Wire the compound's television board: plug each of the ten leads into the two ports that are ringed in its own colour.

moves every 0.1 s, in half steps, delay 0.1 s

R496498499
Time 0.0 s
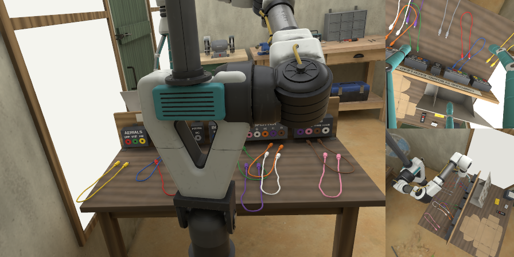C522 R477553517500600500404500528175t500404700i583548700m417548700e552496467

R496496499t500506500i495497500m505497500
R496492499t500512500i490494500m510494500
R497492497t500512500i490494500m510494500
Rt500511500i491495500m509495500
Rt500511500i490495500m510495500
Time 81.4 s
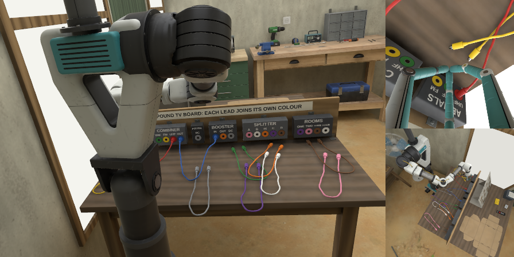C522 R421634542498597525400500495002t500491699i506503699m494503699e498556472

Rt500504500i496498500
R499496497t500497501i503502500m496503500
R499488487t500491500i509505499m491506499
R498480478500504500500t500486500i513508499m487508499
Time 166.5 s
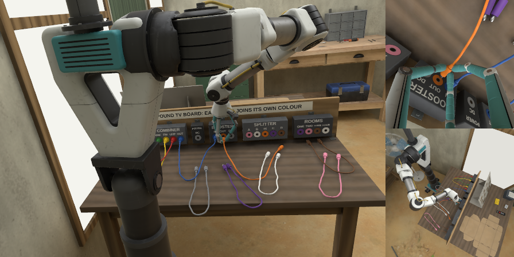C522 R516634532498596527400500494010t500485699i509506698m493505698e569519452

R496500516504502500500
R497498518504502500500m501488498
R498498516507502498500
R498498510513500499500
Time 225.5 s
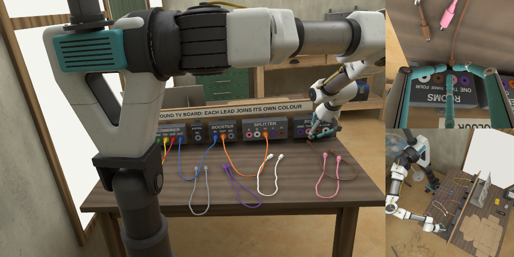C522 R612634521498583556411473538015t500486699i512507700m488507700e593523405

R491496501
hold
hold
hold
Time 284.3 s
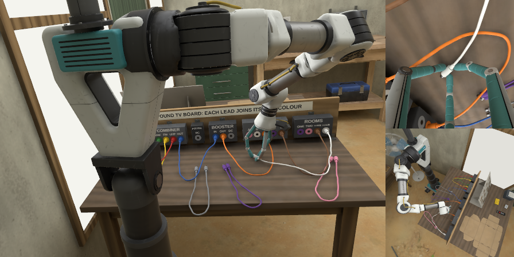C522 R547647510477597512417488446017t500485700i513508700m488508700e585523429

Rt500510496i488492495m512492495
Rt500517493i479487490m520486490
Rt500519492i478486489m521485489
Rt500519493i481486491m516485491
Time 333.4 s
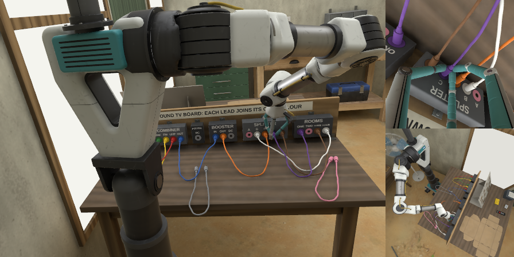C522 R571635531503590544400504498008t500486699i509507697m499507696e588526421

hold
hold
hold
hold
R495496496500500500500t500514495i486491494m511490494
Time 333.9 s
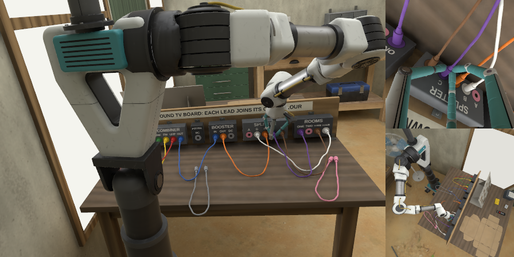C522 R571635531503589545400504498008t500486699i508506697m499507696e589526420

Rt500499500i500500501m501500500
R494496493i501500500m499500500
R495494492t500499500i501501500m499501500
R497484486500502500500t500499500i502501500m498501500
R500472477502504501500i503500501m492498503
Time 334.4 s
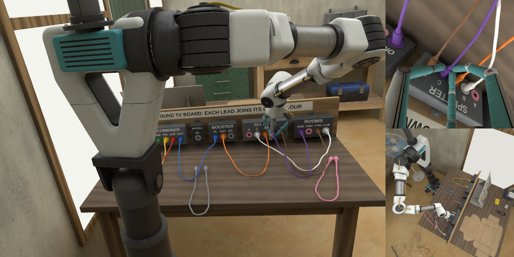C522 R571634530503589545400504498013t500482699i510507698m497508696e589526419

R508462454503514503500t500510497i491493497m504491499
R521460427506524507500t500520493i478486490m517486492
R542466405509534510500t500526490i469482484m528483484
R562476391510542512500t500494503i507506503m491506503
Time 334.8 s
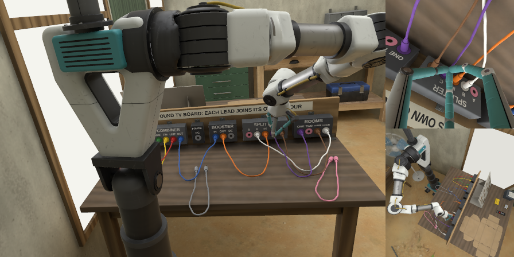C522 R574629521505588547400501508000t500493696i505501696m497501696e592525408

R578486386512546515500
R585492386512548515500
R589496386512550515500
R591496387512550515500
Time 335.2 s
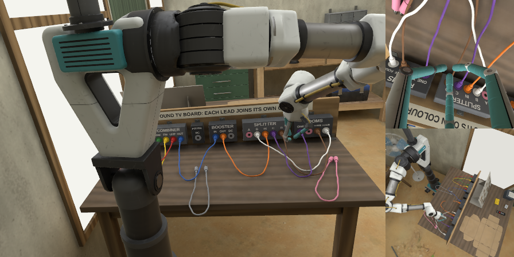C522 R587627504511586550406492533015t500486699i512507699m488506699e595523388

R593498387512550515500
R592500389512550515500
R591504393512550515500
R588512400512548515500
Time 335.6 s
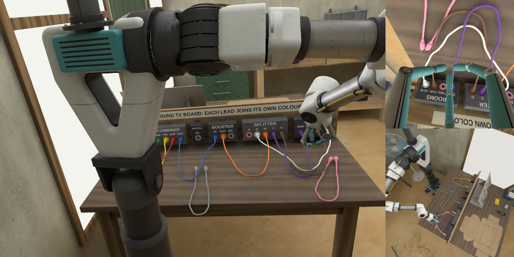C522 R602628488517584552419482556015t500486699i512507699m488507699e594520371

R577532426512544513500
R562550453510540512500
R543554477507532509500
R529546491506522507500
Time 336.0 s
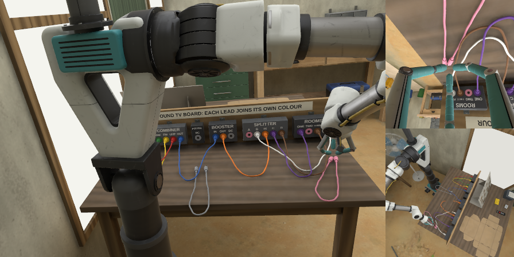C522 R614634478523582552435473571015t500486699i512507699m488507699e594519367

R514528497503514503500
hold
hold
hold
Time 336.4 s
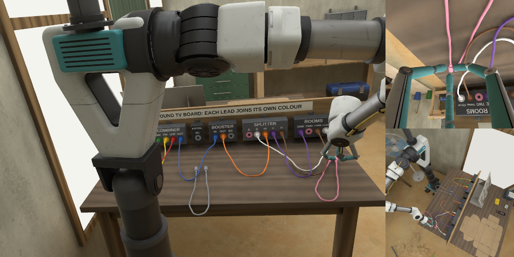C522 R616638478525582552440472575015t500486699i512507699m488507699e594521369

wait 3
R498496499
hold
hold
R498506499
R498520499500498500500
R498536499
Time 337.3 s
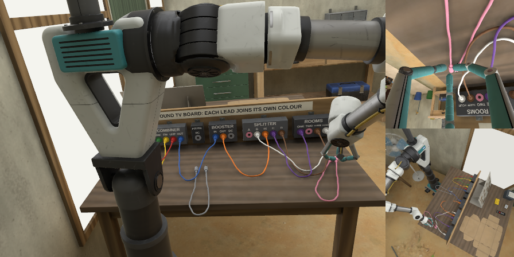C522 R616638478525582551440472575015t500486699i512507699m488507699e594521369

R498546499
R496542499e502518529
R496532499t500502500i499499500m502499500
R496520499t500504500i497498500m504498500
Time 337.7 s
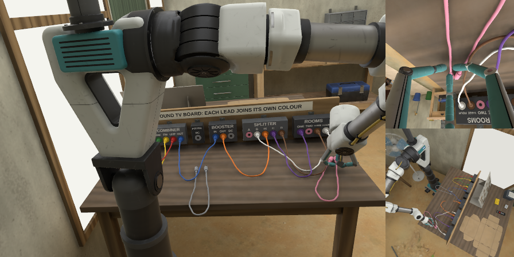C522 R616646478525582552439472574014t500486699i512507699m488506699e594524374

Rt500504500m504498500
R498504499t500504500i497498500m504498500
R496502499t500504500i497498500m504498500
R497500497t500504500i497498500m504498500
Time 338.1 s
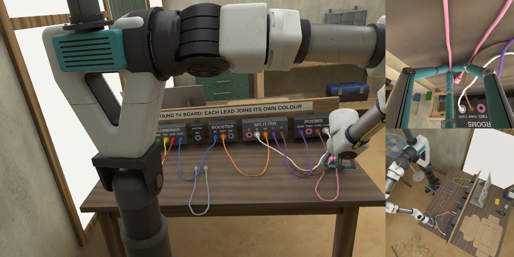C522 R616647478525582552439472574004t500492699i508505699m493504699e594524375

R498498493t500504500i497498500m504498500
R499496478t500504500i496497500m504498500
R501494462t500505500m505497500
R503494441t500505500i495496500m506496499
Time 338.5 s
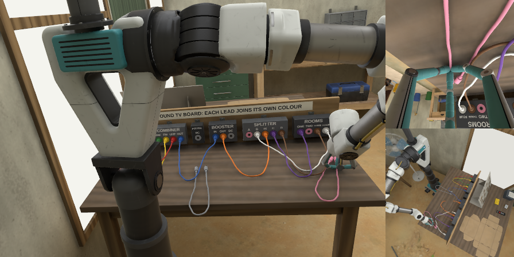C522 R616647476525582552439472574001t500494700i507505700m495504701e594524373

R505496429t500507499i499498499
R505498434t500505498i495496498m506495497
R505498446t500510496i489492495m512492494
R502498467t500508497i490492496m511492495
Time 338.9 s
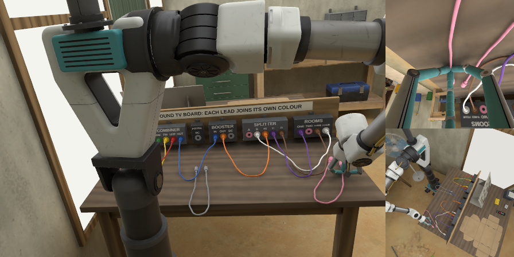C522 R617647467525582552439472574000t500495701i507506701m496504701e593521368

Ri491493496
hold
Rt500509497i490492496m511492495
Rt500510496i488492495m513491494
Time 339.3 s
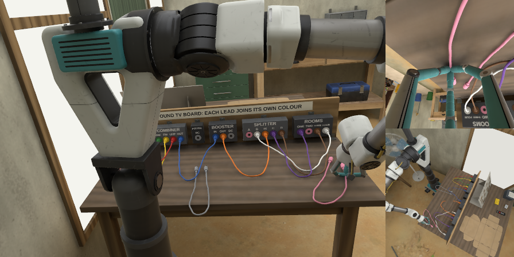C522 R617647464525582552439471574000t500495700i506505700m496504701e593520366

Rt500511495i487491494m514490493
Rt500512495i486490493m515489493
Rt500513495i484489493m517489492
hold
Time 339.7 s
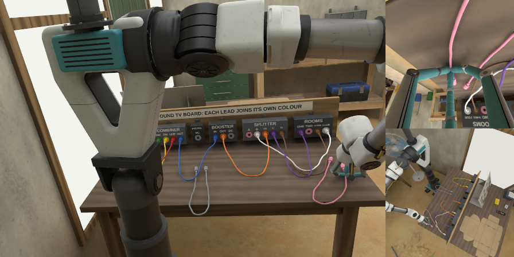C522 R617647464525582552439472574000t500496700i506505700m497504701e593520366

Rt500514495m517488492
hold
hold
R497494501t500510496i488491494m513491493
Rt500499498i498497497m501498497
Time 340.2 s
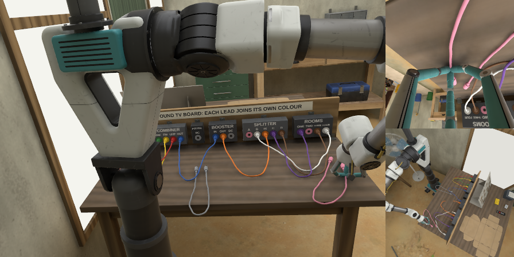C522 R617647464525582552439472574000t500496700i506505700m497504701e593520366

R497492501t500488499i508503499m490504498
Rt500486500i510504500m487506500
R497480501t500488501i510505501m489506501
R498466499t500495501i503501501m497501501
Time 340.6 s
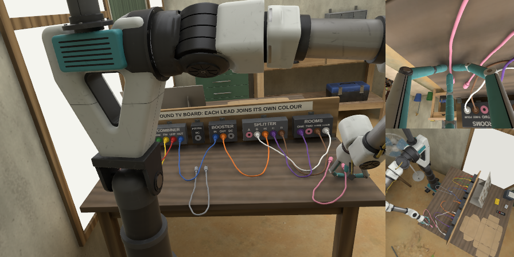C522 R617647464525582552439471574017t500485699i513508699m487508699e593520366

R502448501496494500500t500492500i504502500m496502500
R503434503491486501500t500495500i504502500m496502500
R505430510487476501500t500497500
R503438520482470502500t500501500
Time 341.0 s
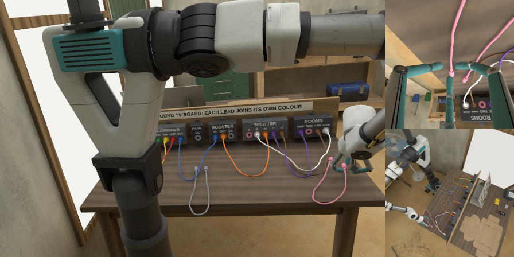C522 R618640464523583550437473573031t500476699i519510700m482510700e593517362

R500450534478466502500
R496464552475462505500
R494474568472458507500
R494480581472456507500
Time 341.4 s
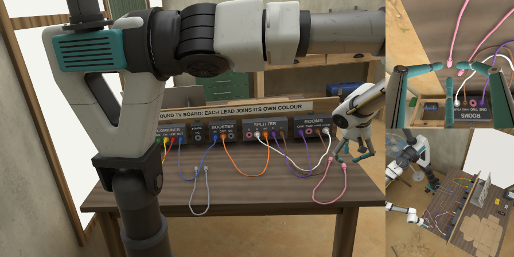C522 R619633469513589544425480563032t500477699i520511700m481511700e593515362

R494482585472458507500
R494482579476462506500
R496482569479466505500
R496484552484474503500
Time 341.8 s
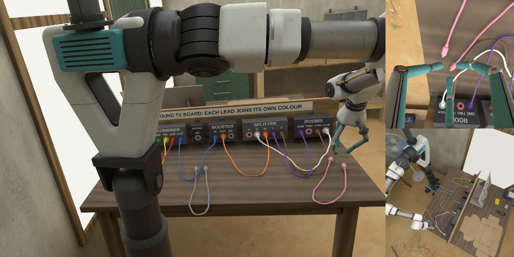C522 R619631481502595533414485548032t500477699i520511700m481511700e595521375

R495488537489482502500
hold
R497494509
R497496501498498499500
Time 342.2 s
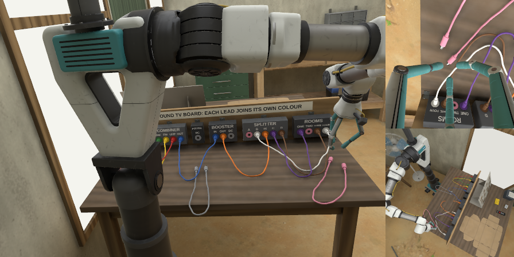C522 R618630487497596527410486540032t500477699i520511700m481511700e595524385

hold
hold
hold
R499510502500498500500
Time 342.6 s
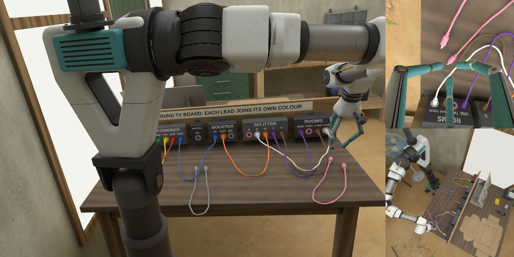C522 R618630487497596526409487540032t500477699i520511700m481511700e595524386

R500526504500496500500
R500548504
R497564503
R490568503499498497500
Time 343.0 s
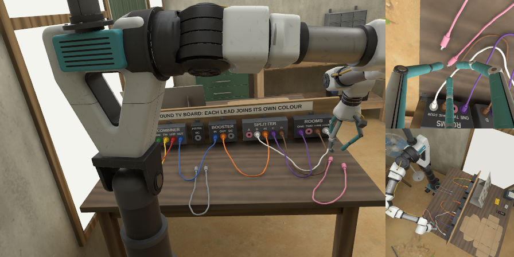C522 R618636488497597526409487538032t500477699i520511700m481511700e594527389

R480560508
R476542508
R474524512
R480510508500500500500
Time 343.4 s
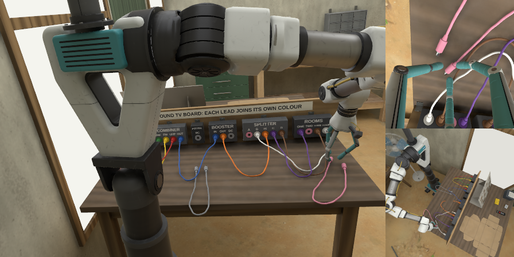C522 R616643489497597526408488538032t500477699i520511700m481511700e594530392

hold
R491500501
hold
hold
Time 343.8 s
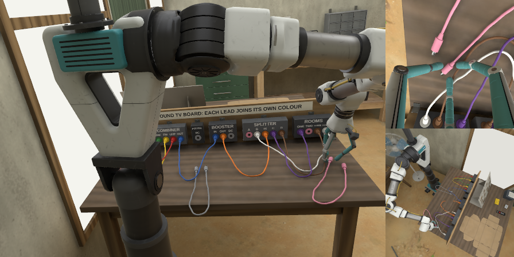C522 R615645490497597526408487538032t500477699i520511700m481511700e594531393

R496496499
R496498499
R496506499
R496516500502500501500t500503500i497498500m503499500
R496516500t500505500i495497500m505498500
R496512499t500505500i495497500m505498500
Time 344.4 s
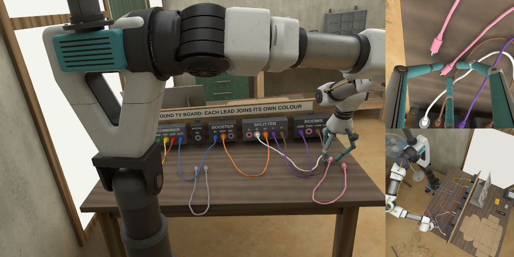C522 R614646490497597526408487538028t500479699i518510700m482510700e593532393

Rt500505500i495497500m505497500
R497504497t500505500i495497500m505497500
Rt500505500i495497500m505497500
Rt500503499i496497498m505497498
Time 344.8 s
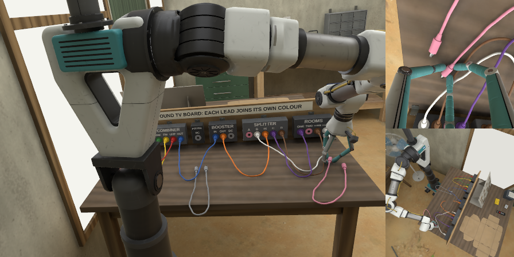C522 R614647490497596526408487538017t500485700i513508700m487508700e593532393

Rt500511496i486491494m514492494
Rt500518493i478486490m523486490
Rt500521493i476485489m523485489
Rt500520493
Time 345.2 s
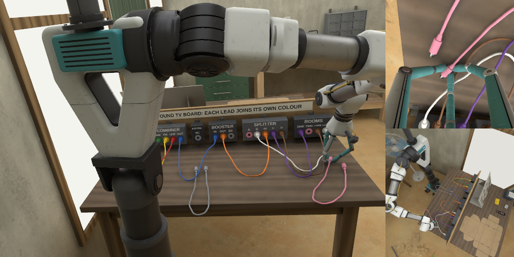C522 R614647490497596526408487538010t500486699i509507699m494507698e593532393

R496498499
R498484495
R503462492
R509432488501498498500t500517494i482487491m513487493
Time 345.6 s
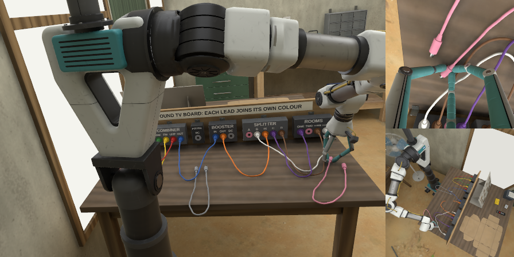C522 R614647490497596526408487538008t500486699i508507698m497507697e593531393

R511406487501494498500t500514496i486489494m510490495
R503382491500488496500
R489372500500482496500
R452390521500480494500
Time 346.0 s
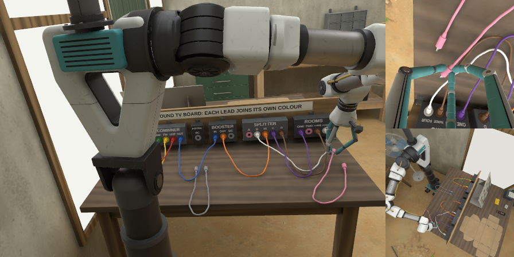C522 R616636489497596526407488535009t500485699i508507699m497507697e594527388

R413422538500478494500
R382456554500478494500e500502530
R366480561500478496500e498510546
R360490566500480496500e496516558
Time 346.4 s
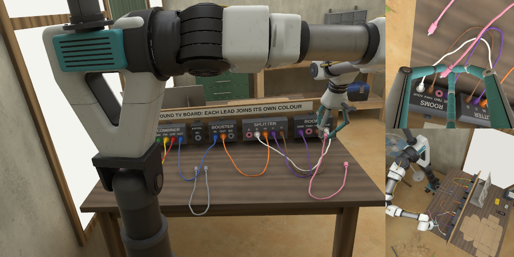C522 R604621495498596526403491524009t500485699i508507699m497507697e595524389

R359494565501480496500e493518564
R356496566502480494500e490524567
R356496566502480494500
R356498566502480494500
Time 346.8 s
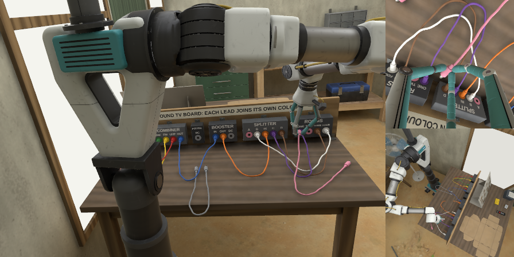C522 R585621504497597526401493514009t500485699i508507699m497507697e594526396

R356498566501480496500
R359506565500480496500
R364516563500478496500
R381540556500480494500e464538585
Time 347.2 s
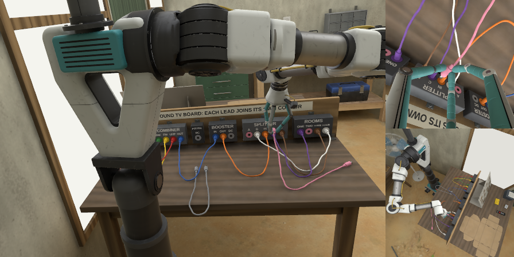C522 R563621514497596526400496503009t500485699i508507699m497507697e591531409

R404562547502482494500e463542572
R430566538501486496500e467538556
R454558532501488496500e471532543
R474538531
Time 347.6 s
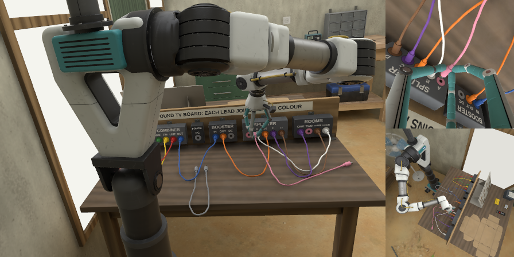C522 R546630523497597526400499493009t500485699i508507699m497507697e584539424

R487520529
R494508521
hold
hold
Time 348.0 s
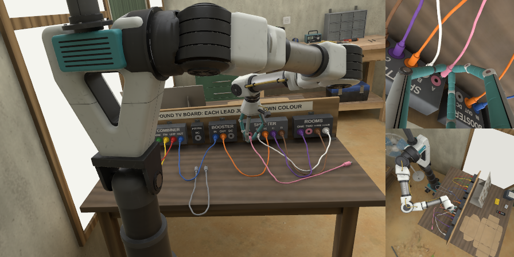C522 R544634527497597526400500490009t500485699i508507699m497507697e582541427

hold
hold
R497496501500504500500
R498496506497510501500
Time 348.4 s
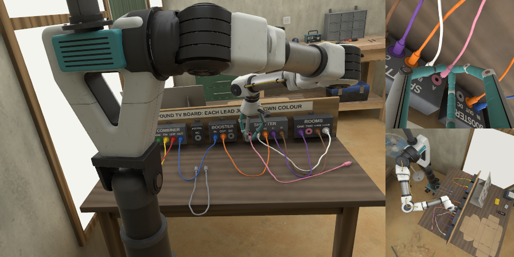C522 R544634528497597526400500490007t500486699i506506698m497507697e581541428

R497496509497512501500
R498496512497510501500i488491494m509489495
R498496516
R500496517
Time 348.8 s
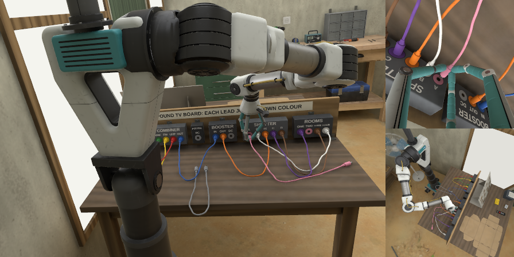C522 R544634529498597525400499495007t500486699i506506698m497507697e581541429

R500496517505502498500
R500494513510502497500
R499494508513500499500
R499492508513500499500t500516494i485489493m511487494
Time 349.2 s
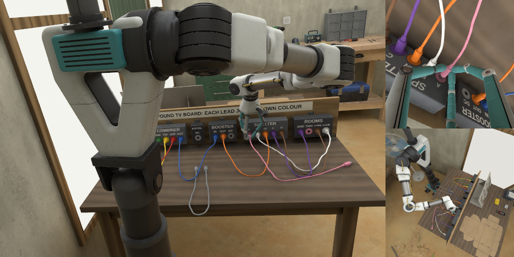C522 R545634532499596527400500496007t500486699i507506698m498507697e580541430

Rt500518493i482488491m513485492
Rt500520493i479487490m514484492
R497494508504500500500m514484491
Ri479486490m514483491
